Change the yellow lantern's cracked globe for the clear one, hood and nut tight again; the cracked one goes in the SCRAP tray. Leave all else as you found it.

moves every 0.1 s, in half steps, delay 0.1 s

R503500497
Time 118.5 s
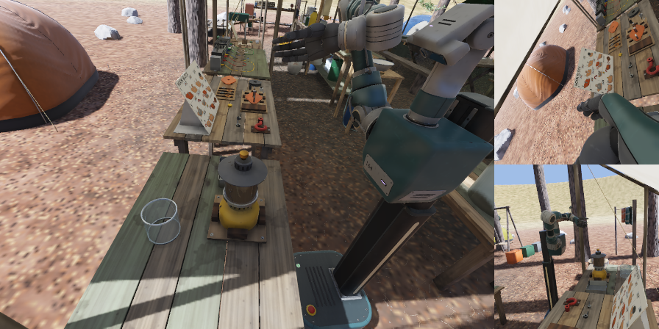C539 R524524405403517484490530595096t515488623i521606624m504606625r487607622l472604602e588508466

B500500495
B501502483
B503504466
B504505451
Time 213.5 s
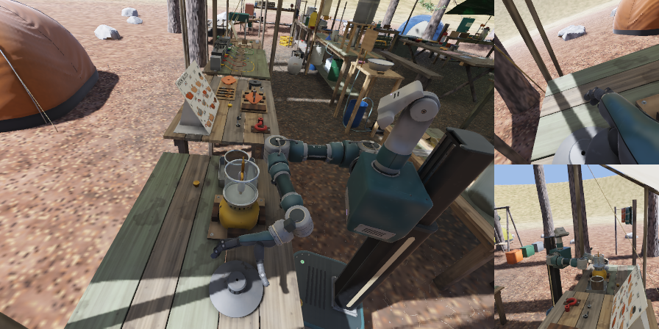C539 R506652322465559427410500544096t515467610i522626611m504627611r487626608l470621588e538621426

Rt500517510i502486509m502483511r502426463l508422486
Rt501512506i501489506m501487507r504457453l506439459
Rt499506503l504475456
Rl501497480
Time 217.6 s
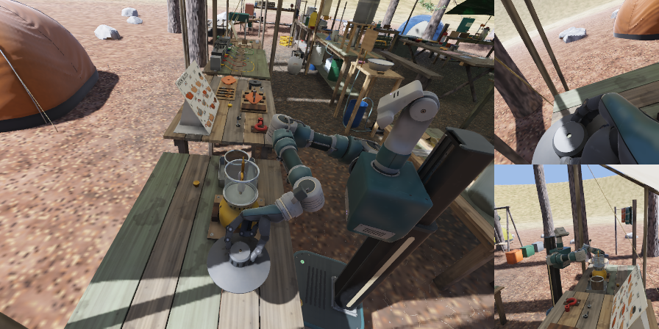C539 R506623324465559427410500544047t514515624i523578625m505577625r490541558l479540553e541594429

R500390503e564372503
R499390506503500500500r499501499l500501499e563394505
R500392513e564414513
R500398531500498500500e552442533
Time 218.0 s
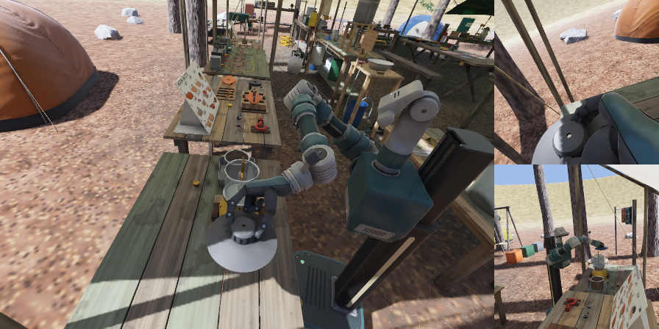C539 R507599325465559427410500544047t514515624i523578625m505577625r490542556l478541551e554566429

R498406555500496500500e536472558
R497426579500494500500e526494580
R495452596500492500500e524510596
R497474605500492500500e516534606
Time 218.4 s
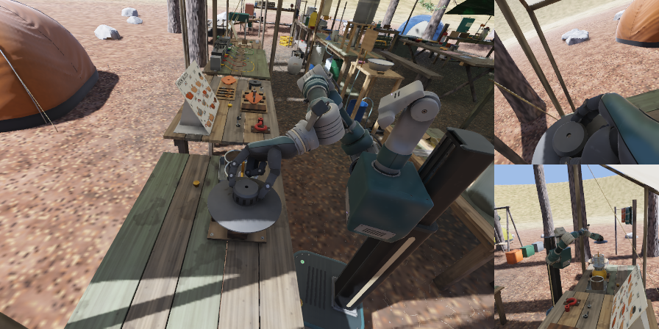C539 R507579336467559426409501541047t514515624i523578625m505577625r490542556l478542551e563558440

R495488609500492500500
R495496609501492502500
R495498609501492502500
R497500608500492500500
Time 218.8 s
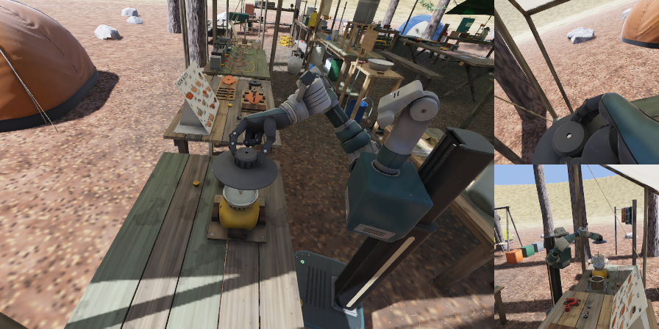C539 R506576359471559424407500536047t514515624i523578625m505577625r490542556l478542551e568566462

R497500608500492500500
R497516598500492500500
R498546577500494500500
R496576547500496500500e528552547
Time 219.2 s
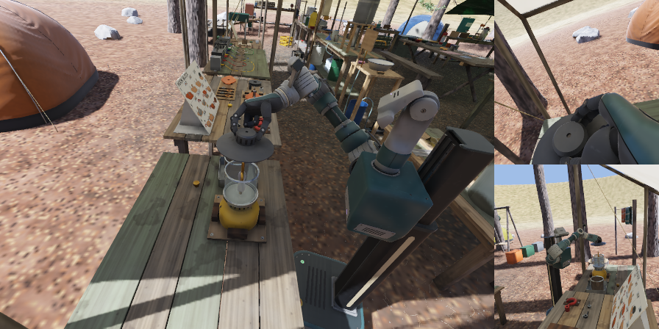C539 R506577383476558422405500530047t514515624i523578625m505577625r490542556l478542551e577578480

R500592516
R503586500
R502568496
R500540497
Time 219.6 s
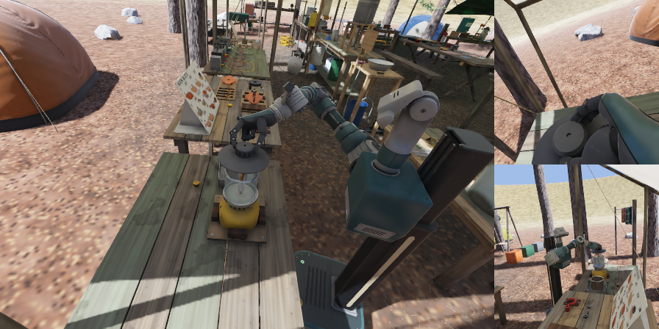C539 R506595389477558422404500528047t514515624i523578625m505577625r490542556l478542551e581588488

R503516497
R503502497
hold
R500498497
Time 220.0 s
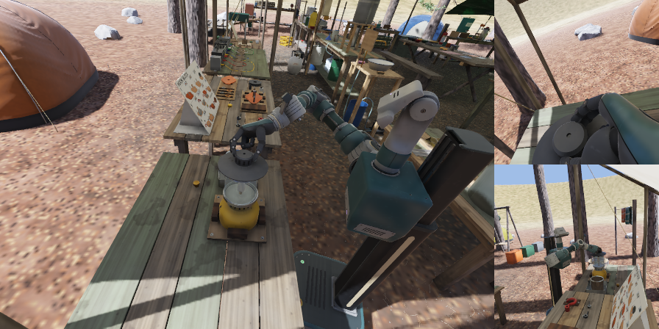C539 R506601389477558422404500528047t514515624i523578625m505577625r490542556l478542551e581591489

hold
hold
R500500497
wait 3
R501504494504500499500
R501510492509500498500
R499512493
